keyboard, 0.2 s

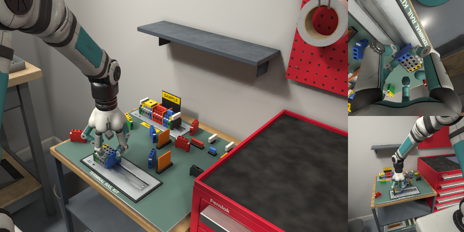R -175 575 772, 0 100 0, -75 0 66, 44, tips 0 -37 147, 24 -8 148, 16 22 108, -16 22 108, -25 -9 148. Base. Camera 650, 1 50 86, 100 -3 0

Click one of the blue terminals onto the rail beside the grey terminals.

> f7
